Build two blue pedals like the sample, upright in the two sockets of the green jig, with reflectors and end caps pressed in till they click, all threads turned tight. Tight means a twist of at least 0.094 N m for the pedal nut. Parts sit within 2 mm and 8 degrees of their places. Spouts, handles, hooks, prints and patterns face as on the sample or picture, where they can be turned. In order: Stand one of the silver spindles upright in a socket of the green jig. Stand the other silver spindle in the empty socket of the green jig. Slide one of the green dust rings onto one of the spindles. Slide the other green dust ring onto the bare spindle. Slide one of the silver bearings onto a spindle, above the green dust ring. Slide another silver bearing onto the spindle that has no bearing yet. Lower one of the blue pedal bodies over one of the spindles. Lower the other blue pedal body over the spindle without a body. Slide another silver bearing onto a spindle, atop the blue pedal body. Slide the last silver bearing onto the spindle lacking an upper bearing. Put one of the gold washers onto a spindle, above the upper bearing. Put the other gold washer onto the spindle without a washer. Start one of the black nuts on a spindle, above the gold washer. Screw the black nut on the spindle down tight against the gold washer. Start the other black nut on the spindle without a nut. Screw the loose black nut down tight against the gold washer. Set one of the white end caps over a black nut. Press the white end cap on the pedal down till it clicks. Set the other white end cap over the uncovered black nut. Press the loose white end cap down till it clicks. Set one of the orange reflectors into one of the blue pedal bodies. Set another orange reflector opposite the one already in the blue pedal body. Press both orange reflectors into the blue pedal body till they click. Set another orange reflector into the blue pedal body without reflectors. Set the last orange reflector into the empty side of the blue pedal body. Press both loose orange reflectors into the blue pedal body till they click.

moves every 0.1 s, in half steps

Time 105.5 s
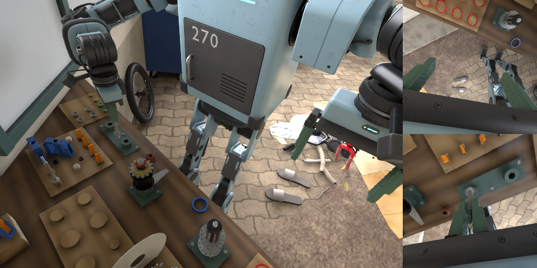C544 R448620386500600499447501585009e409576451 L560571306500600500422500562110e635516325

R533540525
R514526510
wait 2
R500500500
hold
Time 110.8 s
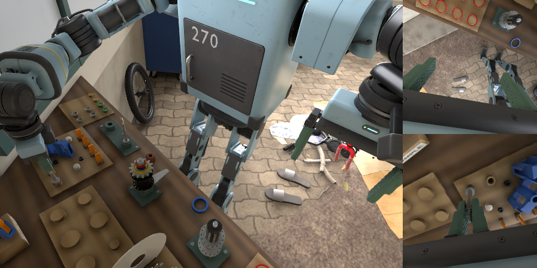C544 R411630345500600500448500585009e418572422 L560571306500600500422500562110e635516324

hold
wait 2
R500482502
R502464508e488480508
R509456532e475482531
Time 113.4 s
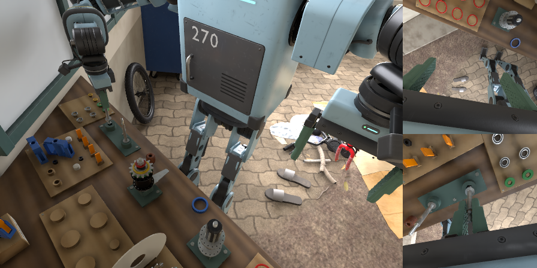C544 R431625408500600500448500585009e407568481 L560571306500600500422500562110e635516325

R502522498
R502530500
R500528500
R500518500
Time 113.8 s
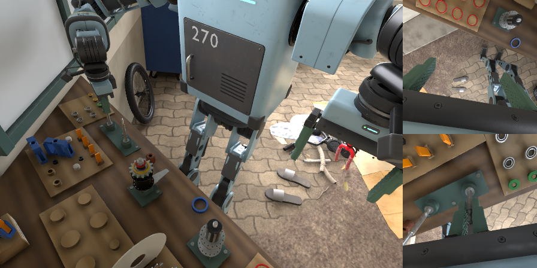C544 R432631408500600500448500585009e407570480 L560571306500600500422500562110e635516325

hold
R500502500
hold
R500502500500500500513
hold
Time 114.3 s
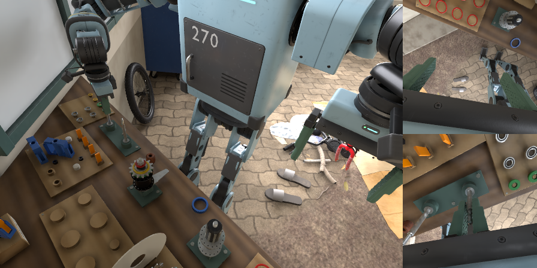C544 R432631408500600500448500585017e407570480 L560571306500600500422500562110e635516325

hold
hold
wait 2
R478494491504498494500
R456492485508496488500
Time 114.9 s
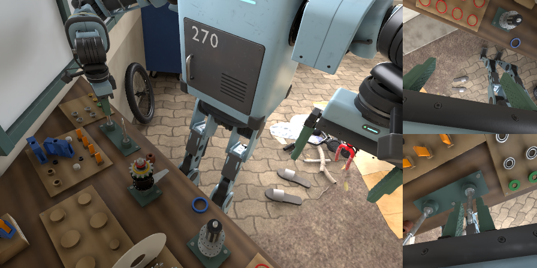C544 R431631408501600501447500585022e407570480 L560571306500600500422500562110e635516325

R446496496511494484500
R451506520511494482512
R464518553513494480500
R481532579517492477500
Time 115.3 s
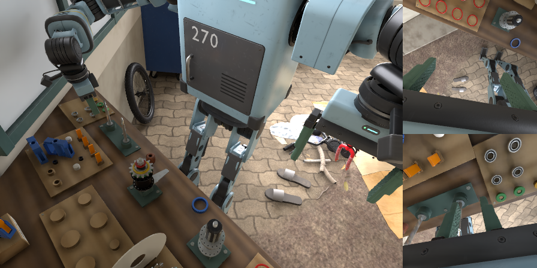C544 R420632411515598510444500583034e407567482 L560571306500600500422500562110e635516325

R497540588519490477500
R505542584519492477500
R508540562515494482500
R507532538510494488500
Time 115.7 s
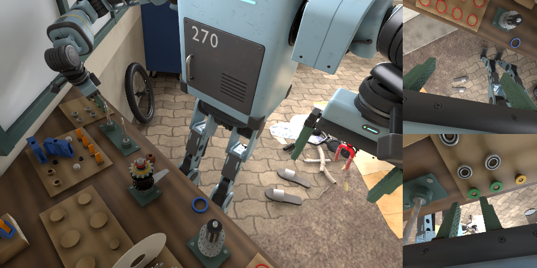C544 R421640428529593523439500579034e409566489 L560571306500600500422500562110e635516325

R503518518
R502506506502500498500
R500500500
hold
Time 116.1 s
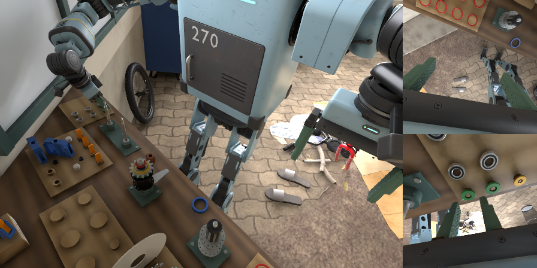C544 R421642431532591525438500578034e409567489 L560571306500600500422500562110e635516325

hold
R500512498
R500524500
R500524500
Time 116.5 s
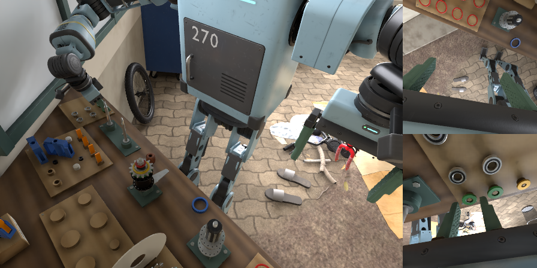C544 R421645431532591525438500578034e409568489 L560571306500600500422500562110e635516325

R500512500e498498496
R500504500
hold
R500502502
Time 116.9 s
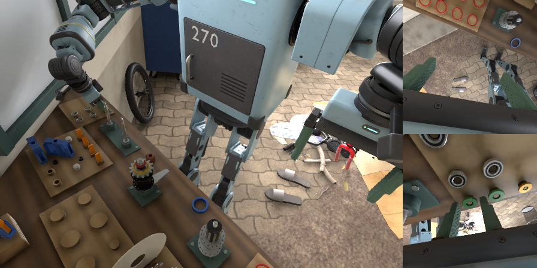C544 R421647431532591525438500578034e409568488 L560571306500600500422500562110e635516325

R500502502500500500466
hold
hold
hold
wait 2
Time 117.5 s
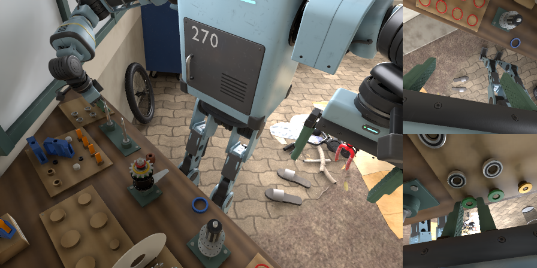C544 R421647431532591525438500578024e409568488 L560571306500600500422500562110e635516325

R506474496
R512446490
R525426479
R539418467
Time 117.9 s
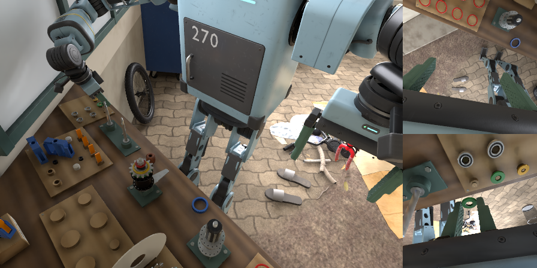C544 R425635428531592525438500578024e408565489 L560571306500600500422500562110e635516325

R547418455
R546422447
R536434441
R524446437
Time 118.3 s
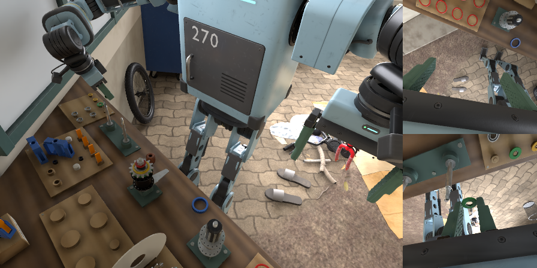C544 R433619416531592525438500578024e406566480 L560571306500600500422500562110e635516325

R504472444
R489494460
R489504480
R494502494
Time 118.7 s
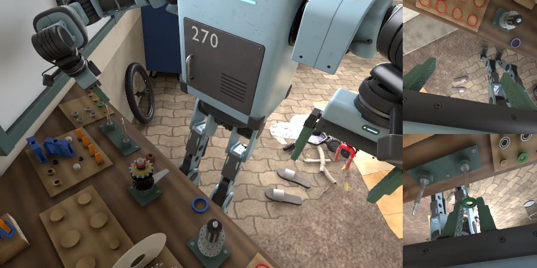C544 R432617408532591525438500578024e405568471 L560571306500600500422500562110e635516325

hold
R500500500
hold
hold
R502510500
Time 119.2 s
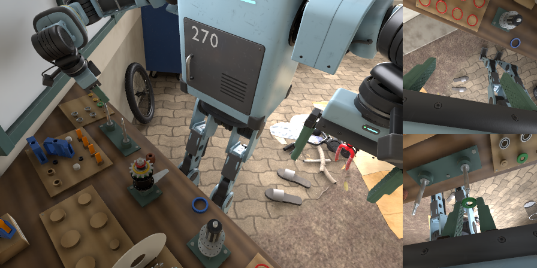C544 R432618408532591525438500578024e405568471 L560571306500600500422500562110e635516325

R502522498
R502532498
R500540500
R500552500
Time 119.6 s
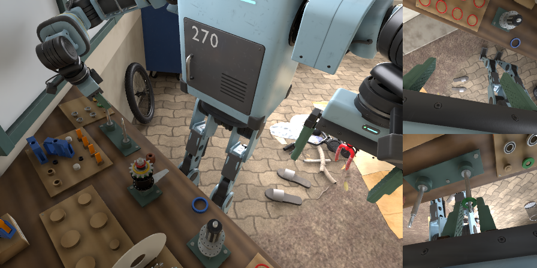C544 R432625408532591525438500578024e406571471 L560571306500600500422500562110e635516325

R500564500
R500570500
R500570500e508520494
R500558498
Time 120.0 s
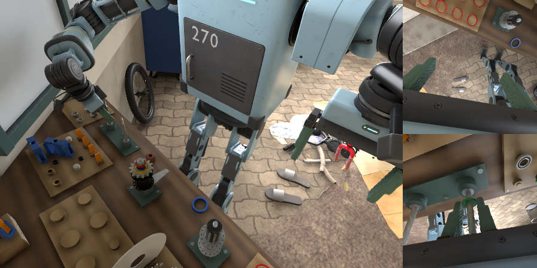C544 R432640408532591526438500578024e408576470 L560571306500600500422500562110e635516325

R500540498500500500510
R500520500
R500508500
hold
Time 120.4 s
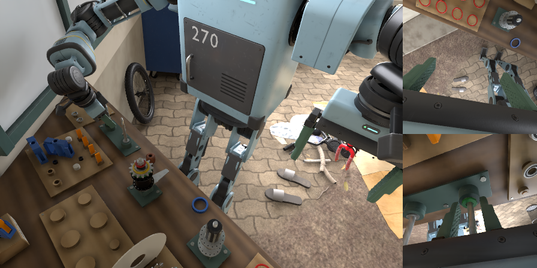C544 R432644408532591526438500578034e409577469 L560571306500600500422500562110e635516325

hold
hold
R492476496
R484456487
R477456481498498500500
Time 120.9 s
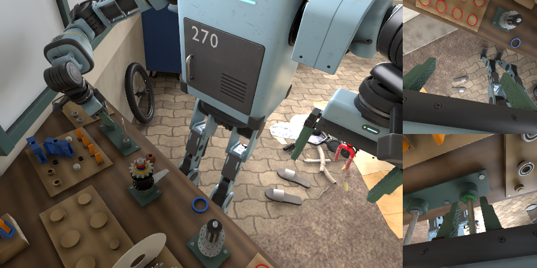C544 R431641407532591526438500578034e408576468 L560571306500600500422500562110e635516325

R471470481500496500500
R456478489500494500500
R444486502500490500500
R443498536500486500500
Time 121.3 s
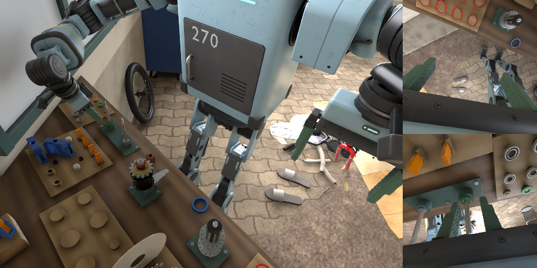C544 R422634405531591527434500575034e407573466 L560571306500600500422500562110e635516325

R452506569500486500500
R465514591500486500500
R479516595500484500500
R487522598500484500500
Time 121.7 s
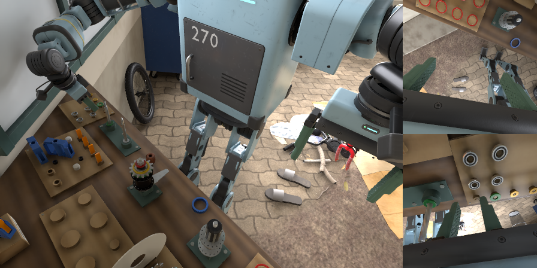C544 R414636422528591530426500568034e407568480 L560571306500600500422500562110e635516325

R491526592500484500500
R496528570500488500500
R499524546500492500500
R499514522
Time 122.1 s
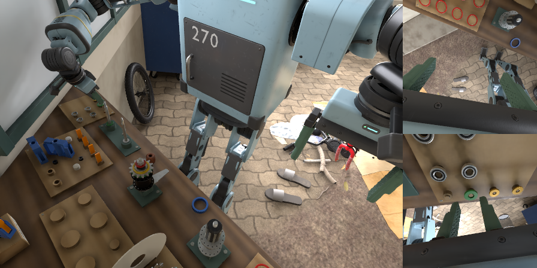C544 R414642438525591532420501561034e409564491 L560571306500600500422500562110e635516325

R500506506502498500500
hold
hold
hold
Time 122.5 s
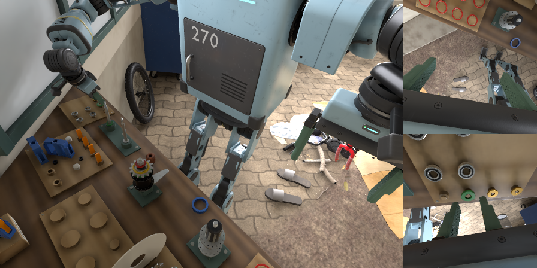C544 R413643439525591533420500560034e409564492 L560571306500600500422500562110e635516325

R500512500
R502524500
R502524500
R502514498
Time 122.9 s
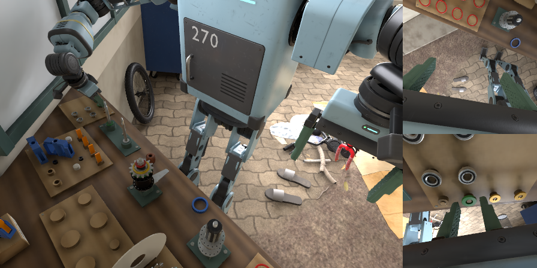C544 R414646439525591533420500560034e409566491 L560571306500600500422500562110e635516325

hold
hold
R498500500500500502466
hold
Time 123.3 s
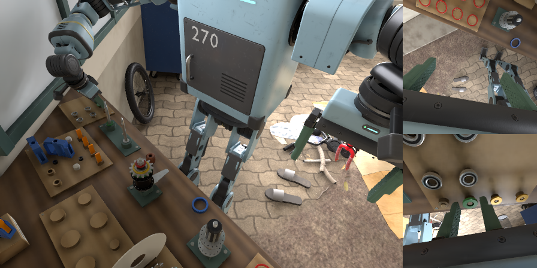C544 R414647438524591533420500560029e409566490 L560571306500600500422500562110e635516325

hold
hold
hold
hold
R508472494
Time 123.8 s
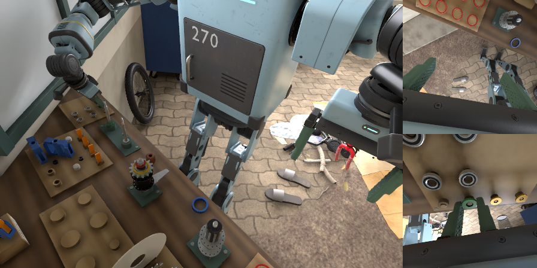C544 R414647438524591533420500560023e409566490 L560571306500600500422500562110e635516325

R520446485
R539434463e490486486
R560436446
R570440434
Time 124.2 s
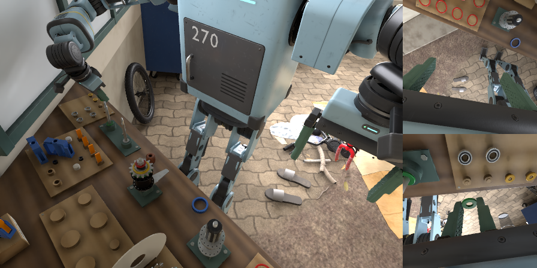C544 R421634431524592533420500560023e407564487 L560571306500600500422500562110e635516325

R572446430
R572452426
R573458422
R573462418e499516404
